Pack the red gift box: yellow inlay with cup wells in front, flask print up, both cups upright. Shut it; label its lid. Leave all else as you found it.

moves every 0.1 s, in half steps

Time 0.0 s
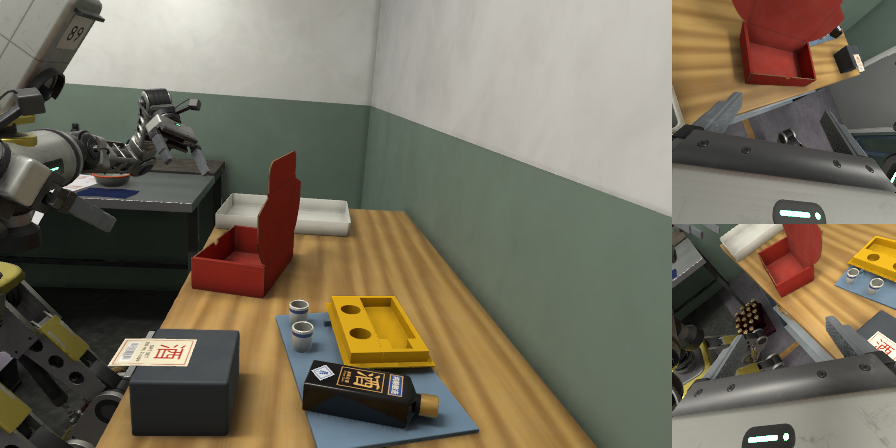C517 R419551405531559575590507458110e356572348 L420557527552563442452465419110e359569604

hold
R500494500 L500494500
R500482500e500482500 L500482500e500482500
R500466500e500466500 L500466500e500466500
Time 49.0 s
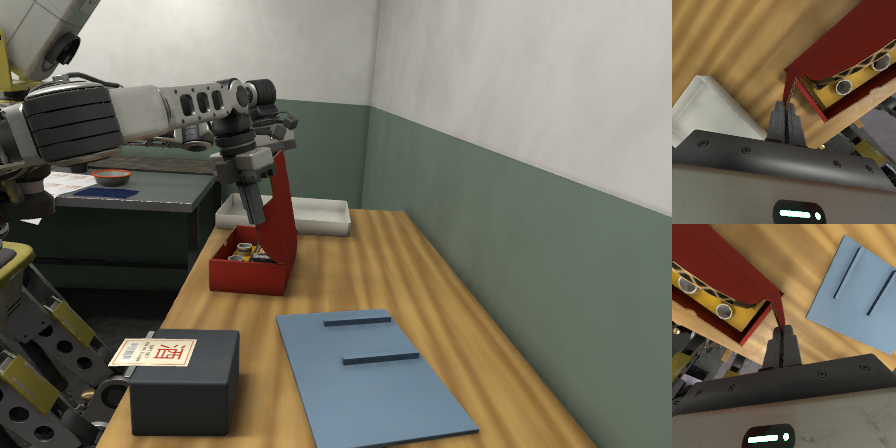C517 R471566457526596506574484434002e430519386 L473566527526596493423516438003e411543575

R483504519512556499500 L481502485488444499500e491488514
R483504519512554497500 L483502483486444497500
R485506519514554495500e503488512 L485504479486446495500
R485506521514554493500 L485504479486446493500
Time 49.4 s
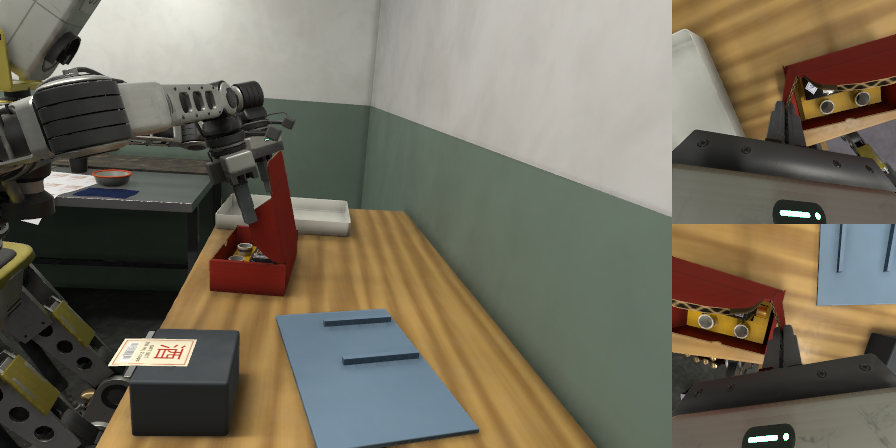C517 R467567461531595503540490409002e432517389 L469567523531595496456510411003e410543576

R485506523515554491500 L483506479484446491500
R485510523515552487500 L483510479485448487500
R481518521515546477500 L481516481483454477500
R477526517514538467500 L477524485484460467500
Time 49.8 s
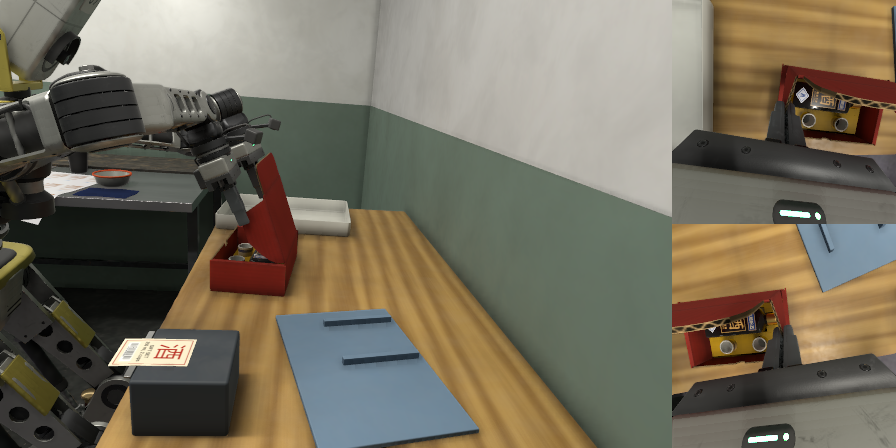C517 R463570466545589499503498400002e434516394 L465570519545589498492502400003e409547578

R473534511510524456500 L474532491488476457500
R472542504505510452500 L474540497495490452500
R476540503500502458500 L476538501498498458500
R484532501500500468500e516512539 L482530501500502468500
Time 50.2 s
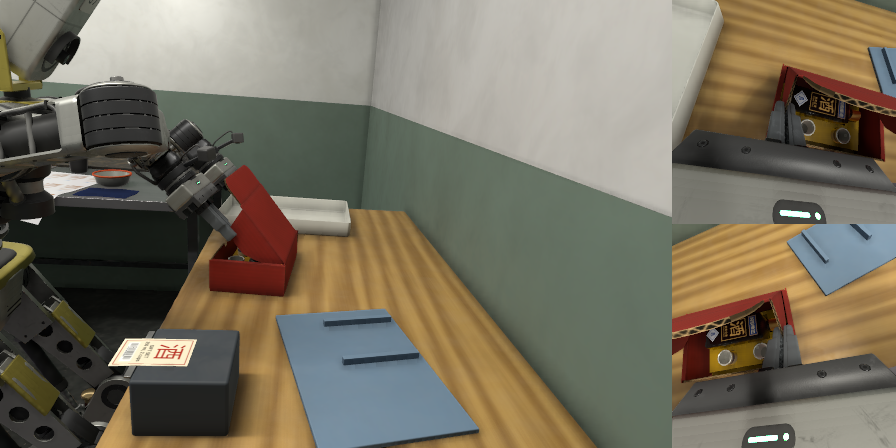C517 R458578467573568498496501400002e437519401 L460578518573568499499499400003e400557585

R492520500501500484500e509506521 L492516502501502484500
R496508500 L498506500500500496500
R498504498500500502500
hold
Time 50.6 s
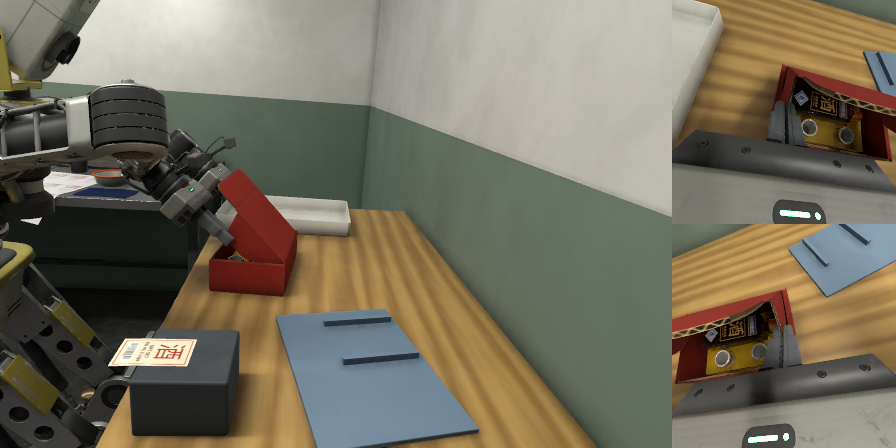C517 R458579467577564498497501400002e438519404 L459579518577564498499499400002e397559586

hold
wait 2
R500502500502500502512
hold
R500502500500500502500
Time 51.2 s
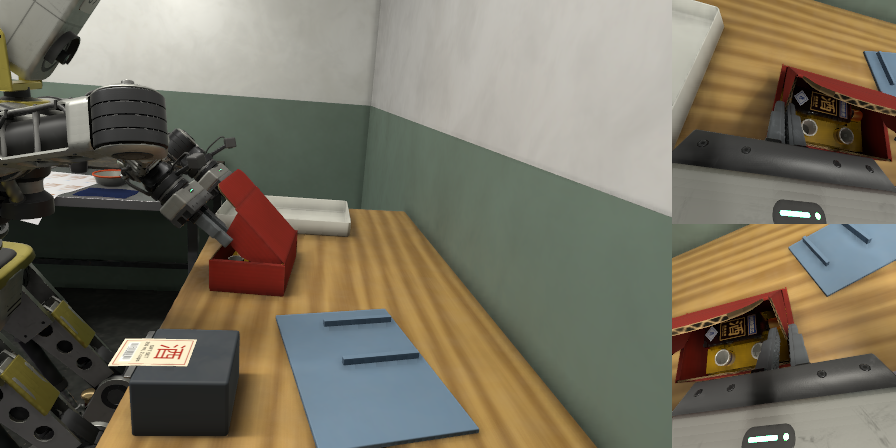C517 R457579467577564498497502400014e438520404 L459579518576565498499499400002e397559586

hold
R488490501
R464470502500502502500
R449450515501502510495
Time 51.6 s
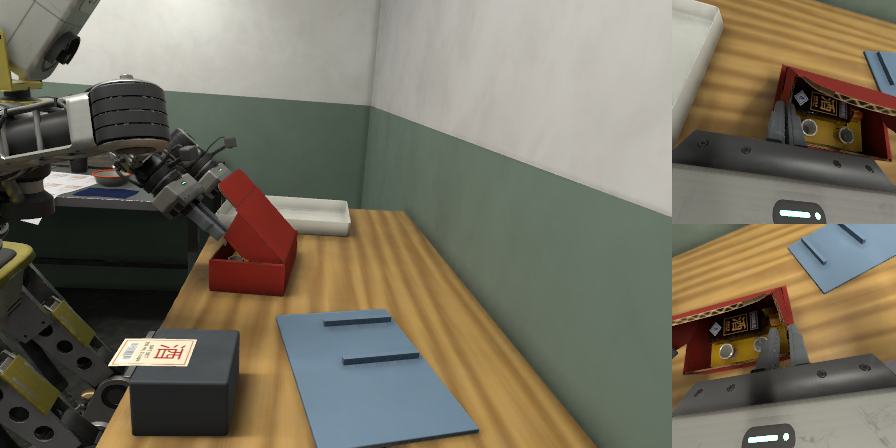C517 R452575468575566498496501400014e438518405 L459579518576565498499499400002e397559586

R452438535501500522500
R457432550500500532492
R459430556500500536500
R477434561500498536500
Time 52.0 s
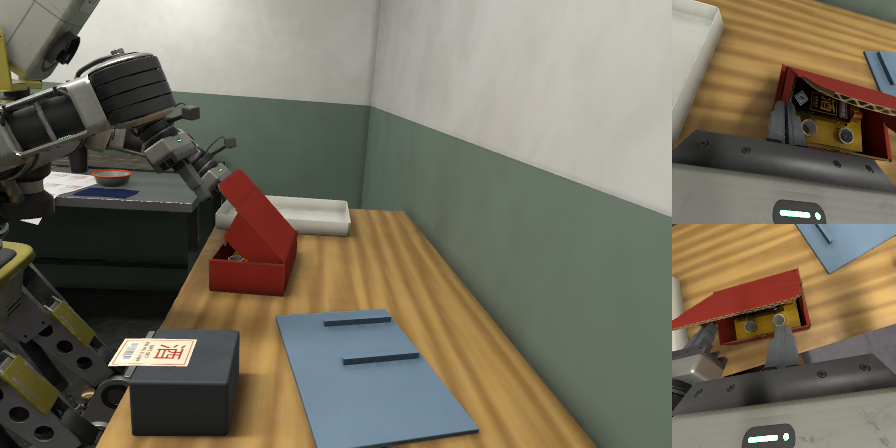C517 R442560479558582498496500400000e437510412 L459579518576565498499499400002e397559586

R508442567500498534500
R533456564502498528500
R541476554501500522500
R532498536
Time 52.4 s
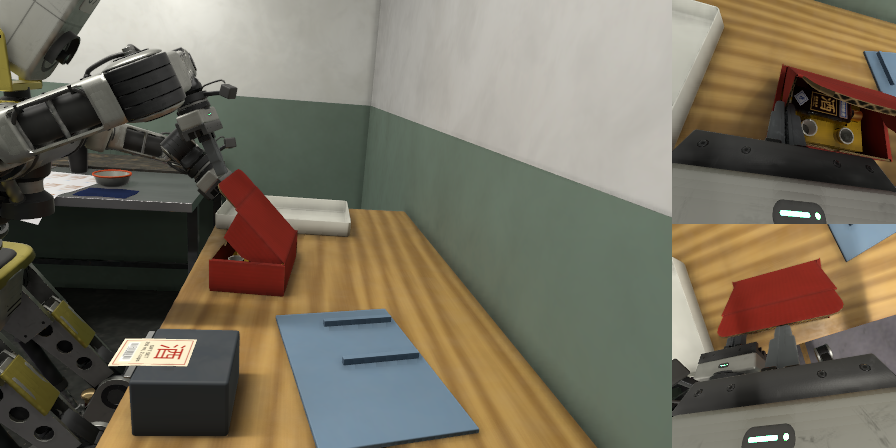C517 R449552492540592498496500400000e437509421 L459579518576565498499499400002e397559586

R515516517500500498500
R502524502501498488500
R494522500501500482500
R494518500501500486500 L498500500500502500512
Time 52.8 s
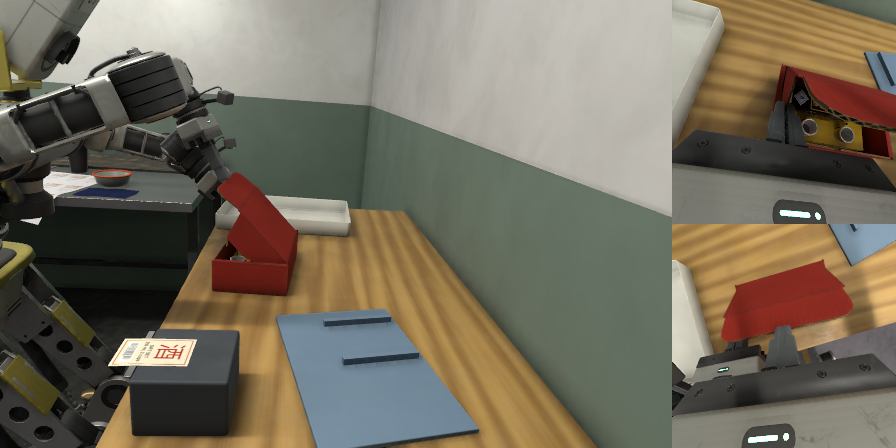C517 R448555493548588499497500400000e438509423 L459579518577564499499499400002e397560586

R496512500500500494500 L498500500
R500508500 L500500500500500502500
hold
L486502505
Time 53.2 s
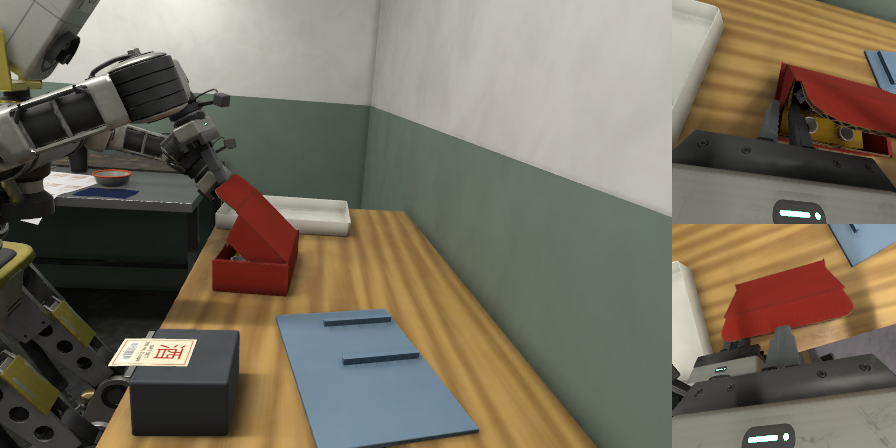C517 R448556493549587499497500400000e438509423 L459579518576565498499499400014e397560586

L459508514498504502500
L460510536496510506500
L484506569493518514500
L522496571489524519505
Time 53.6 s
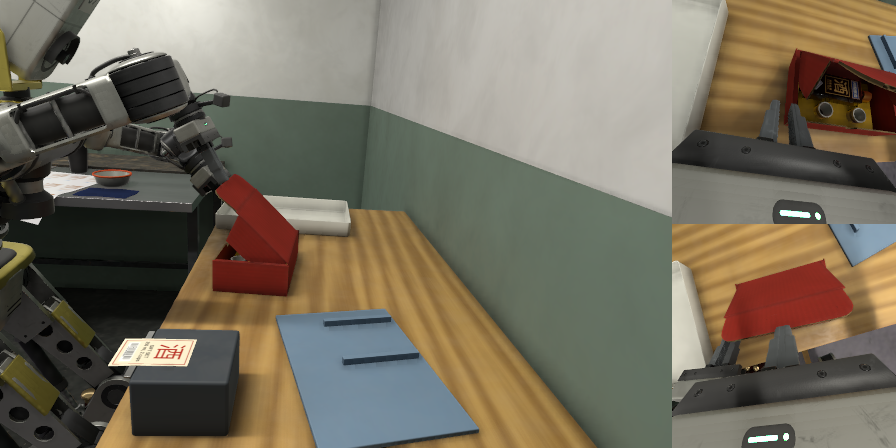C517 R448556493549587499497500400000e438509423 L453581529571570489489495401014e384557596

L560480539487526519500
L584466510485526519506
L592464497485526519500
R500506498 L587468481487526519511
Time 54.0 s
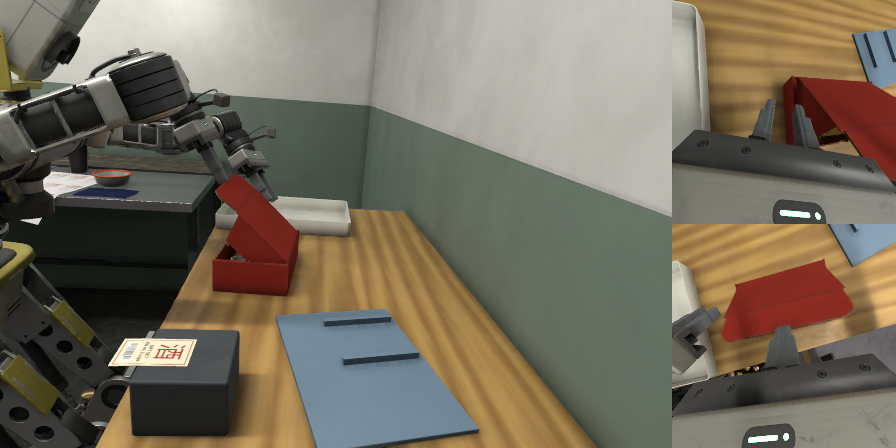C517 R448556493549587499497500400000e438509423 L471574531556577467472481406036e387551596

R496512500e498496502 L576476462487528521500
R492518500 L557486441487528521516
R490520499 L538500420487526519500
R490518499 L521512403487524517516
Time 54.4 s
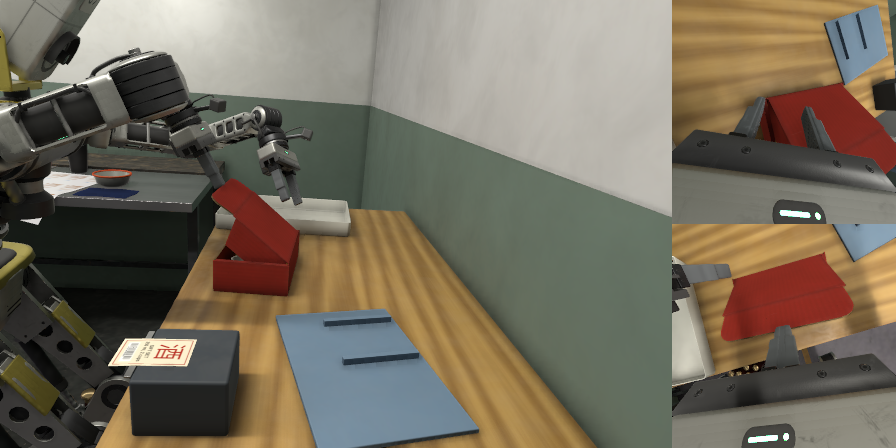C517 R446559493549587499497500400000e438509424 L483572516534579450457466417066e404550583

R490518499 L510520394487524517500
R492516500 L504520394489524517517
L504520394489522517500
R500504498 L503530412491518514503
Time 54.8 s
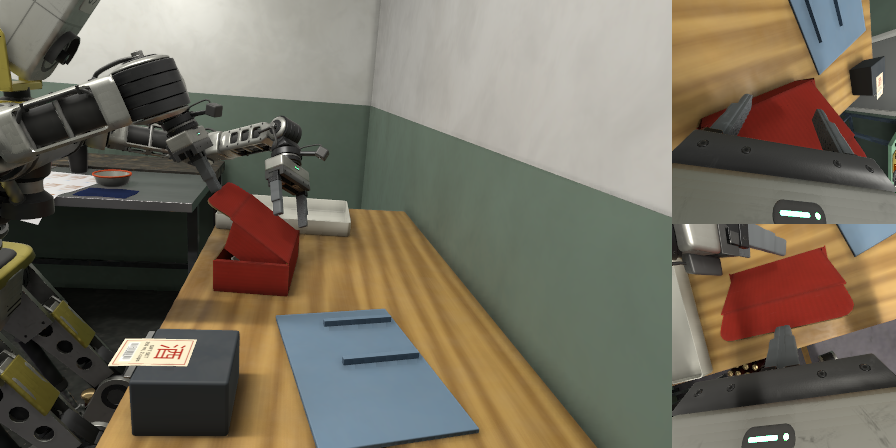C517 R444561493549587499497500400000e438510425 L484576492513577438449452429089e416551565

L503546446493512510500
L497546476
L486528493
L484512501
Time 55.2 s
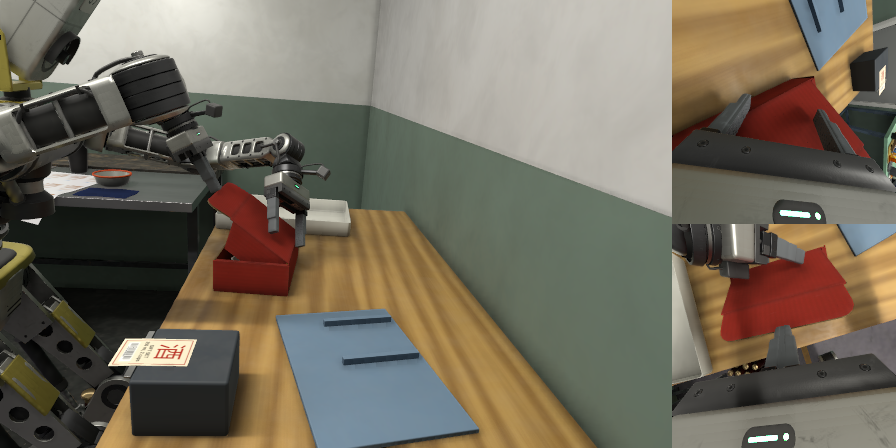C517 R444561493549587499497500400000e438510425 L482584487510576436447450432089e417555559

hold
hold
hold
R502516500499500490500 L498506502
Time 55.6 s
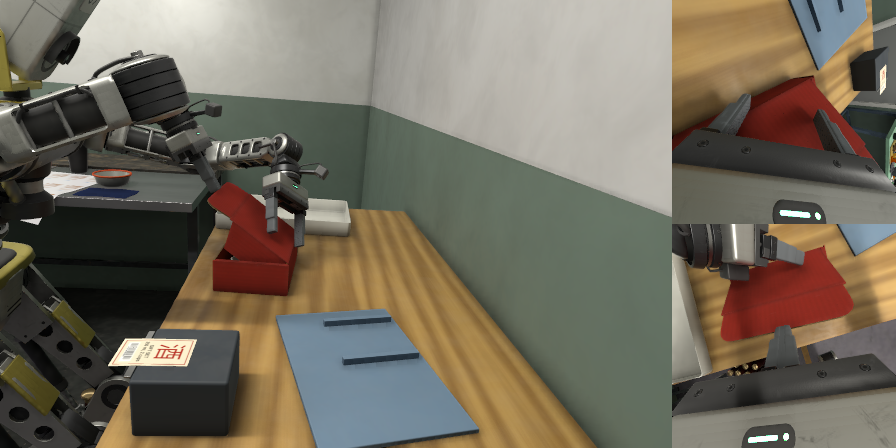C517 R444561493550587499497501400000e438510424 L482584487510576436447450432089e417556560

R498528500499498482500 L500506502
R500538500499500478500 L500506502500498504500
R504544500499500476500
R510544501499500474500
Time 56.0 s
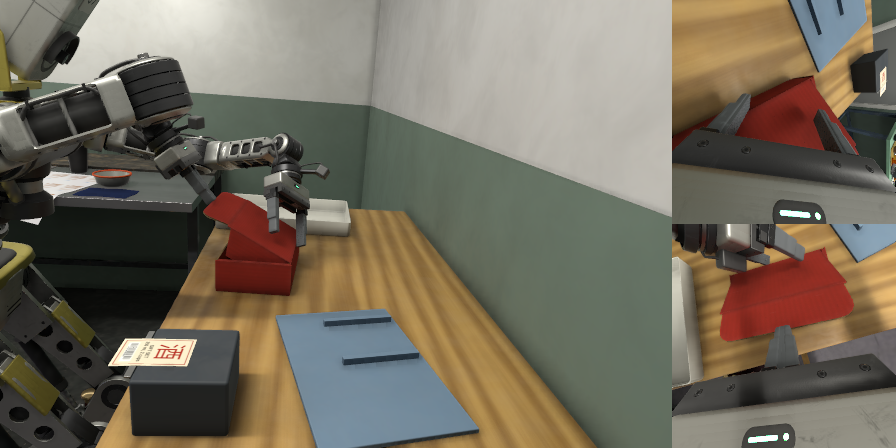C517 R442568493564577499499500400000e438511429 L483584488511576436447451431090e417556560

R520542499499502476500
R530540498499502484500
R532538498
R526528497 L492510498
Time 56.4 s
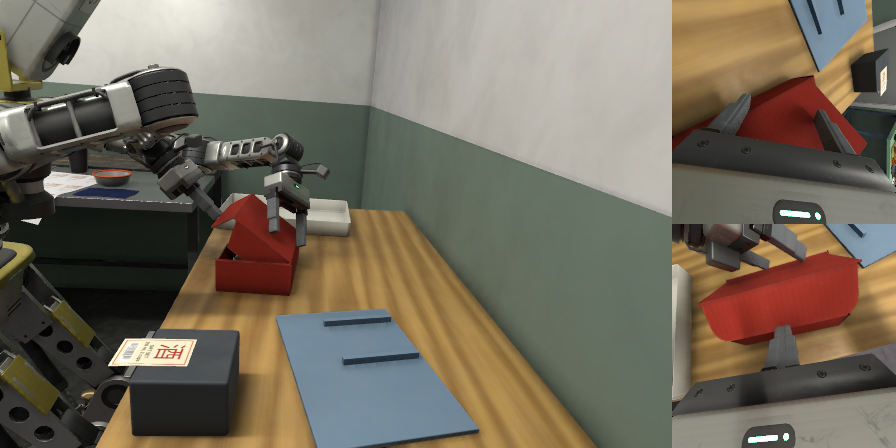C517 R446576493571571498498500400000e439514433 L483584488511576436447451431089e417555560

R526520497 L494512500
R524516497 L494516500
R522514497 L494520500
R522512499 L496522500
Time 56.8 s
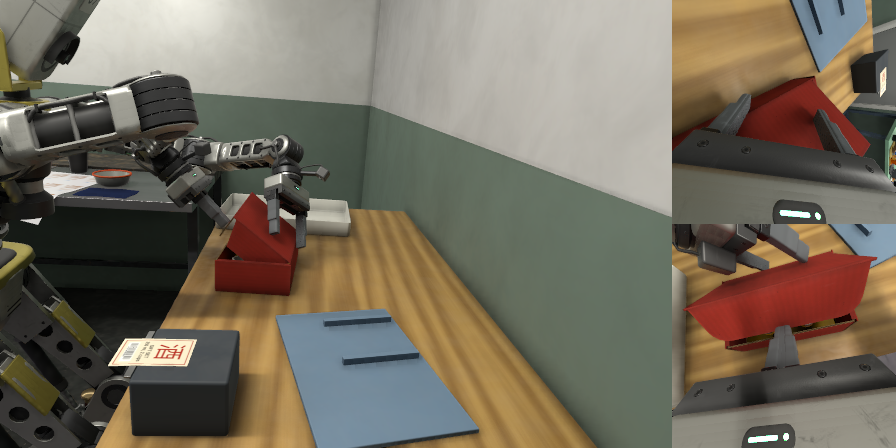C517 R450579493570571499498500400000e440516432 L483585488511576436448449431089e417556560

R522510499 L496524500
R518508499 L496526500
R512506499 L496526500
R508510498 L496522500
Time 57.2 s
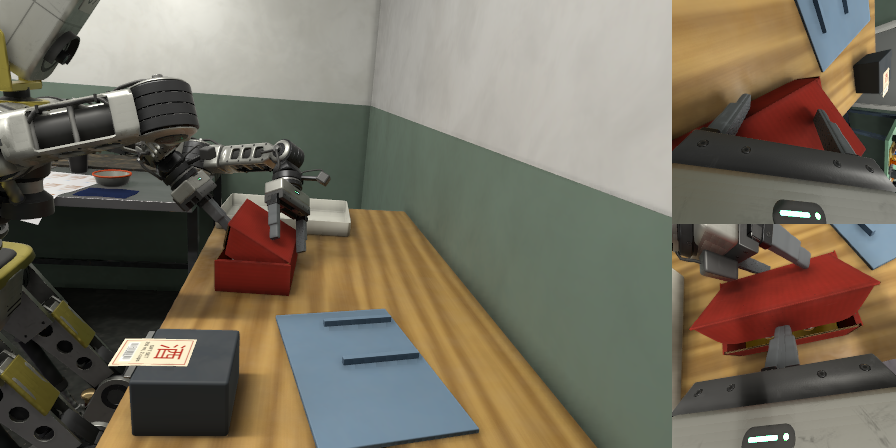C517 R452581493571571499498500400000e440518431 L483587488511576436448449432089e417557560

R506514498 L496520500
R504516498 L496522500
R504516498 L496522500
R504514500 L496522500
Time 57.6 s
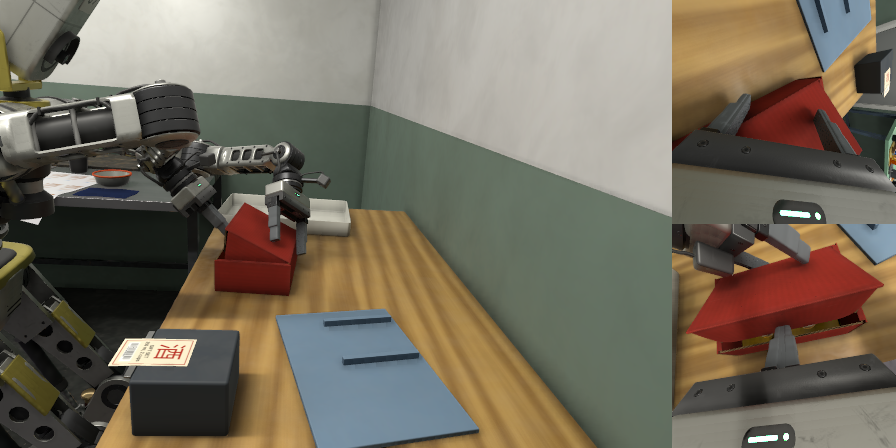C517 R452585493570571499498500400000e440519432 L484588488510576435448449432089e416558559

R504512500 L496522500
L496522500
L498524500
R504500498
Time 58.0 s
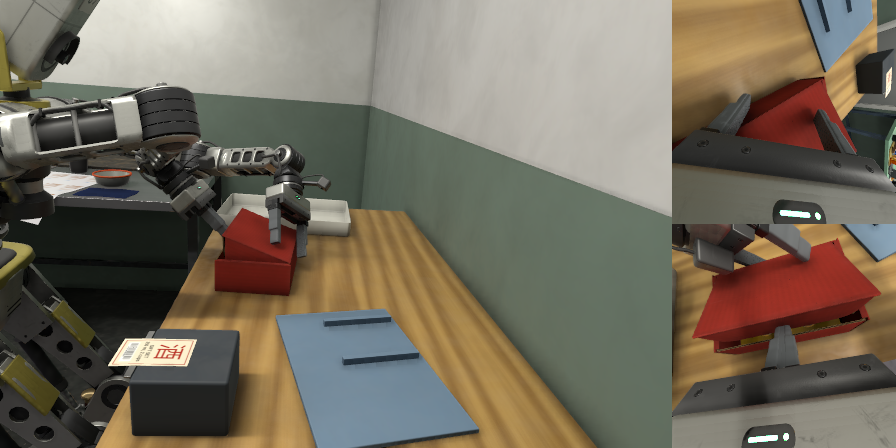C517 R451586493570571499498500400000e441520433 L484590488510575435448448432090e416558559

L496520502
hold
L496518502
hold
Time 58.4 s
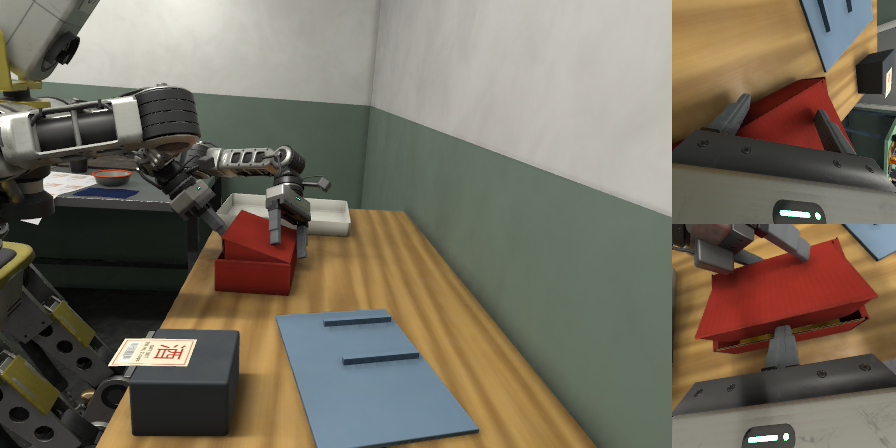C517 R451586493570571499498500400000e441521433 L484590488510575435448448432090e416559559

hold
R494498500 L494518504
R482496501e497492510 L494520508506498500500
R480486501500498498500
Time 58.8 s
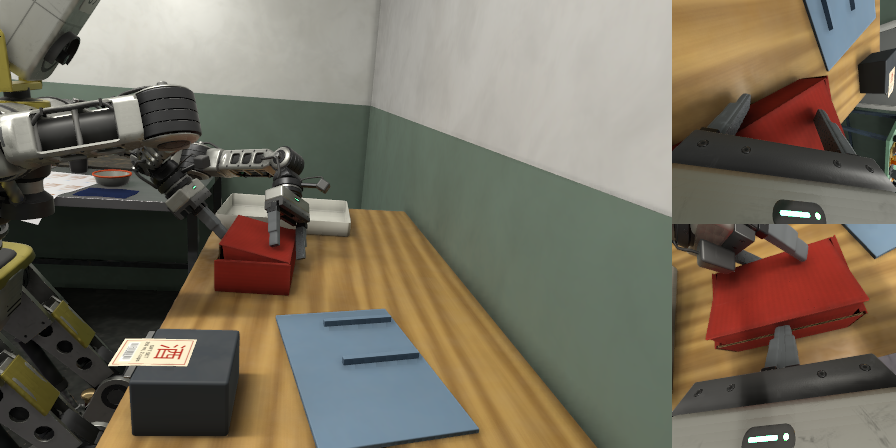C517 R449585493571571499498500400000e440520434 L483591488510576436449449431090e416559560

R484472501 L498512504504498500500
R496448500
R514430497
R547456488
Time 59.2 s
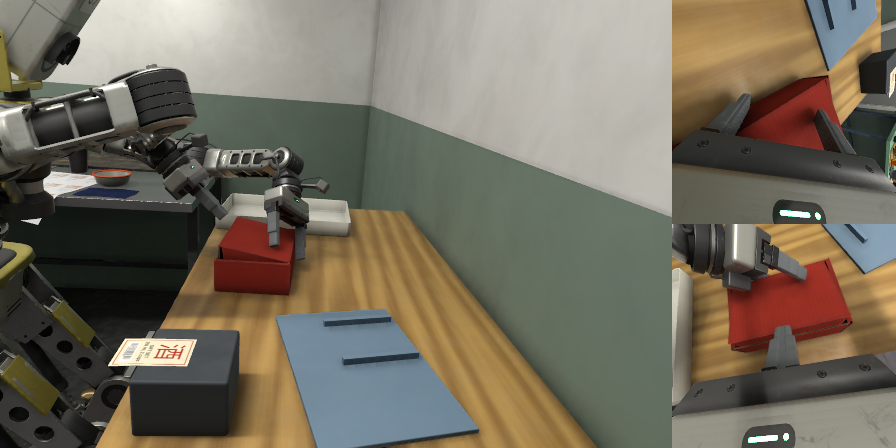C517 R450573493571570499499500400000e439514431 L483591488510576436449449431090e416559560

R569496484
R545528488
R506544496e506518504
R490550499 L500510504502498500500
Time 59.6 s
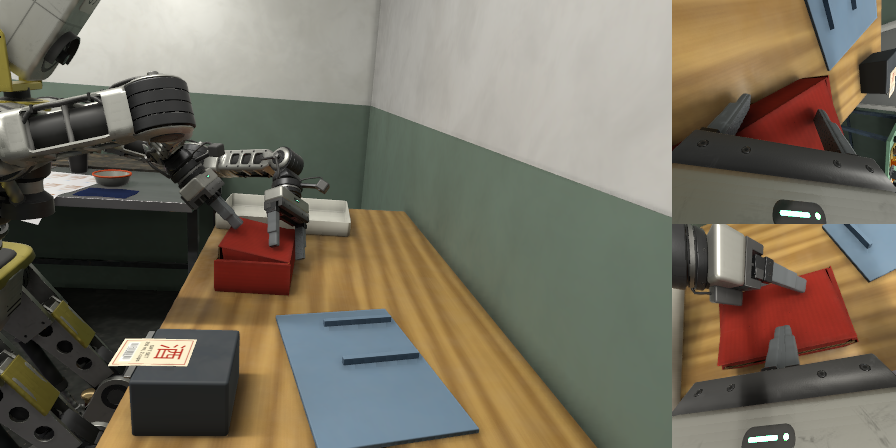C517 R457580491571571499499500400000e440516426 L483591488510576436449449431090e416559560

R490546499
R492542500
R494534502
R498520500
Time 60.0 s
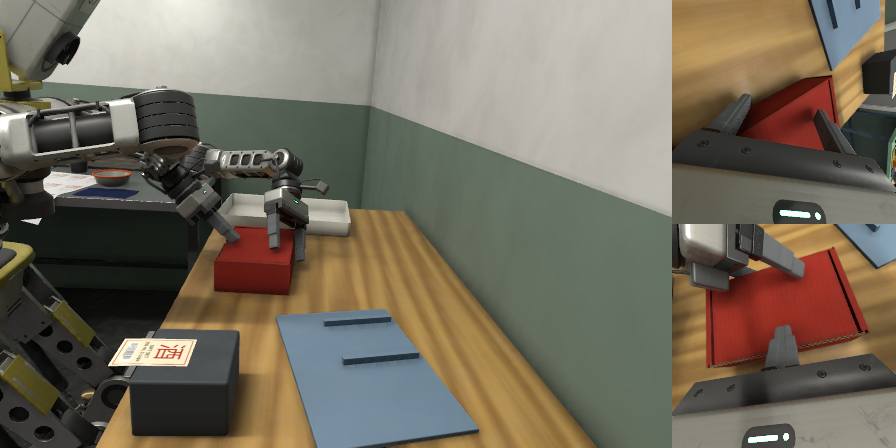C517 R455587491572570499499500400000e441521429 L483592489511577437449449430089e416559560

R498508500 L500496500
R498492500 L504472500
R498472500 L508444500
R500444500 L504422500
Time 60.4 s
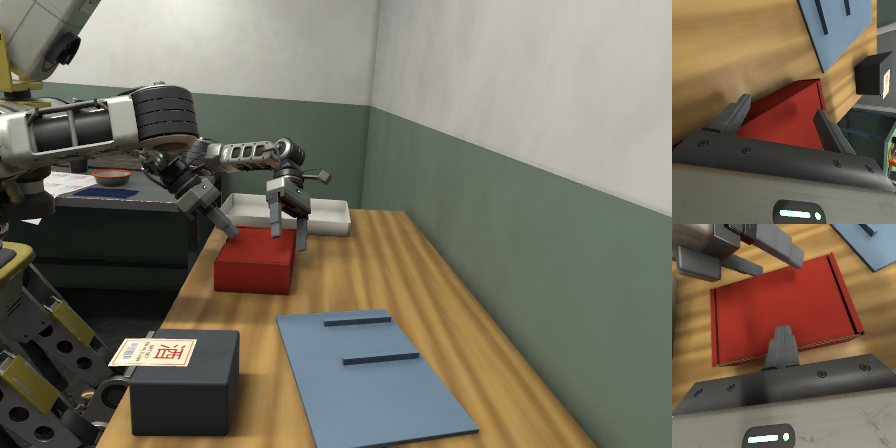C517 R455583491571570499499500400000e441520428 L484584489511577437449449430089e417556560

R500434500e489456485 L498412500
R502444500e491464485 L496424500
R500460500e492476492 L498448500
R502478500e496488494 L500474500
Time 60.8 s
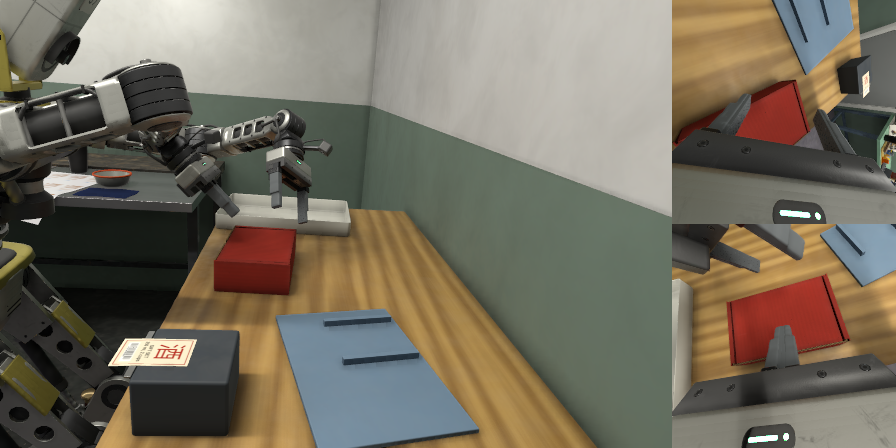C517 R455572491571570499499500400000e439513426 L483570489511577437449449430089e418548560

L500490500
hold
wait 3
L500502500
L500504500
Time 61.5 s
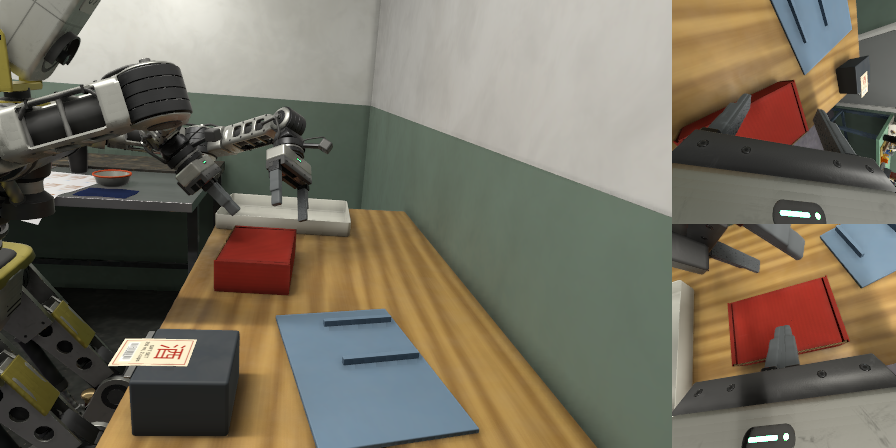C517 R455571491571570499499500400000e439512425 L483569489511577437449449430089e419548560

hold
hold
hold
B497500496
B491500484
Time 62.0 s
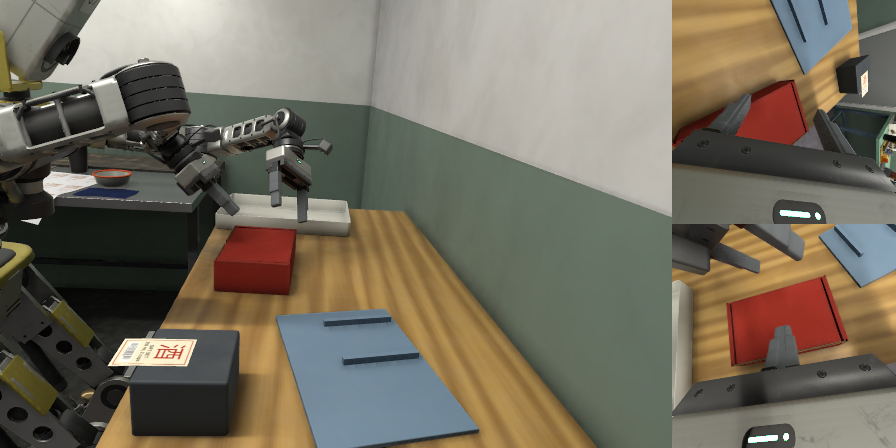C517 R455572490571571498498500400000e438512425 L483570487510577436449449431089e419548559

L498498498 B481501467
R498498498 L498498496 B472501452
R496498498 L496498496 B466501442
R498498498 B463502436
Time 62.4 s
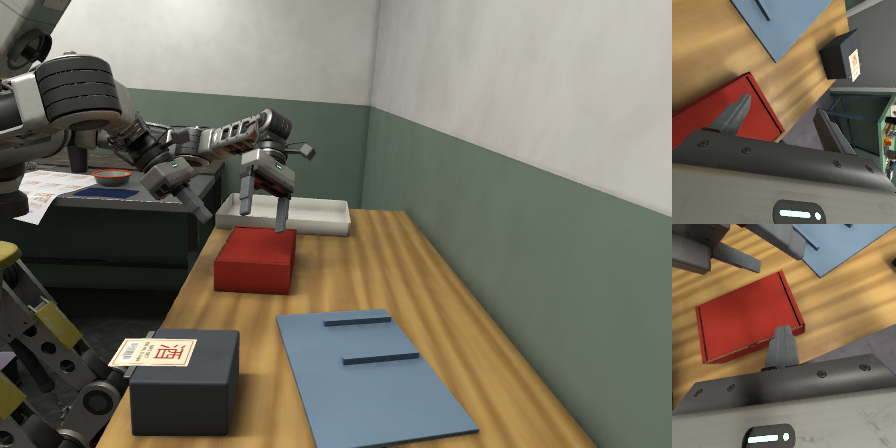C517 R442571471570571488483500402000e419512412 L470570464500577436439449440089e418548548

R500500498 L500500498 B463503435
B465502440
B471501450
B479501463
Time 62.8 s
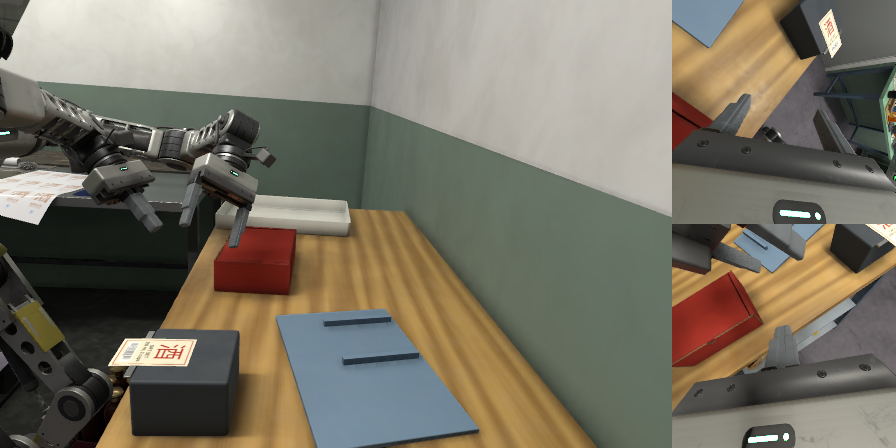C517 R425571453567570476466500406000e391512398 L451570442489577437429450451089e415548532

L502502504 B488501479
R502502504
hold
L502500502
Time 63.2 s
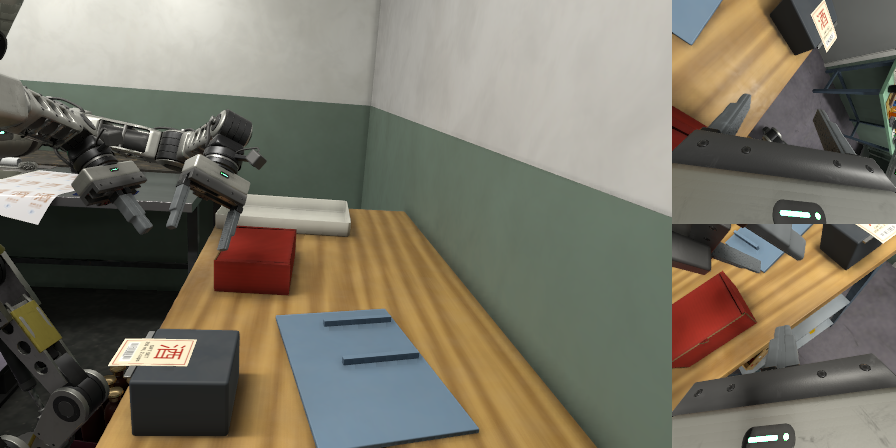C517 R424572452566570474464500407000e385512397 L449570440488577437428449453089e414548530

hold
R500498500 L500500500
hold
hold
hold
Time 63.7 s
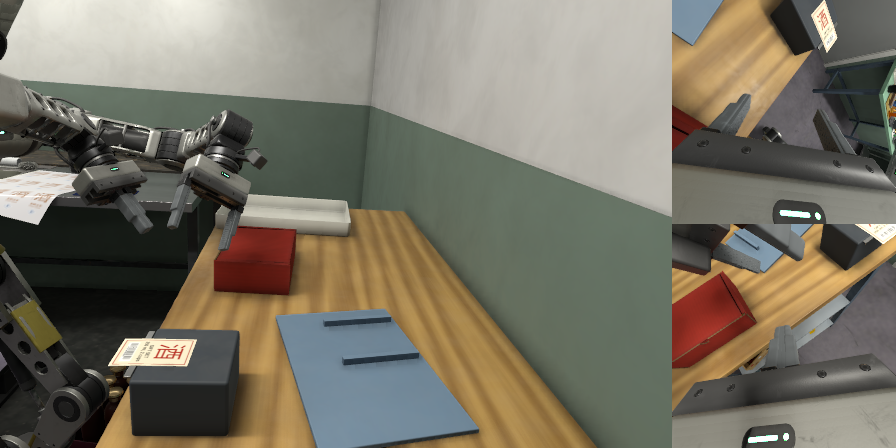C517 R424571452566570474464500407000e385512397 L449570440488577437428449453089e414548530

R503498478490490499510
R508494454480478499519
R511492437472470500500
R514492425466464500512
